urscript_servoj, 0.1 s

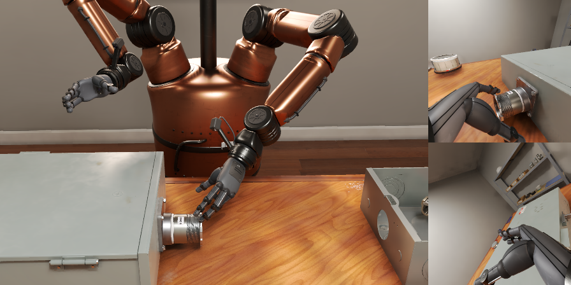R joints 35 34 24 143 2 -90 64, 498 -259 291, 95 32 5, 32 -94 -11, 81, tips 13 -10 103, 18 89 104, 3 90 105, -11 90 102. L joints 22 71 36 89 19 -10 -30, 611 -30 91, 1 -71 -71, -100 -1 0, 81, tips 13 11 103, 20 -89 104, 6 -96 103, -8 -34 55. Torso joints 106. Camera 1448 -24 634, -90 3 -44, 3 100 0
servoj([0.6125, 0.5850, 0.4156, 2.4980, 0.0265, -1.5648, 1.1255]) # right
rq_move(0) # right
set_thumb([0.013, -0.010, 0.103]) # right
set_index([0.018, 0.089, 0.104]) # right
set_middle([0.003, 0.090, 0.105]) # right
set_ring([-0.011, 0.090, 0.102]) # right
servoj([0.3895, 1.2349, 0.6340, 1.5570, 0.3350, -0.1751, -0.5220]) # left
rq_move(0) # left
set_thumb([0.013, 0.011, 0.103]) # left
set_index([0.020, -0.089, 0.104]) # left
set_middle([0.006, -0.096, 0.103]) # left
set_ring([-0.008, -0.034, 0.055]) # left
set_torso([0.106])

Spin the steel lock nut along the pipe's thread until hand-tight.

servoj([0.6123, 0.5864, 0.4153, 2.4951, 0.0270, -1.5624, 1.1250]) # right
servoj([0.4669, 1.2428, 0.6855, 1.7043, 0.2771, -0.2818, -0.5222]) # left
set_index([0.020, -0.090, 0.104]) # left
set_middle([0.005, -0.086, 0.106]) # left
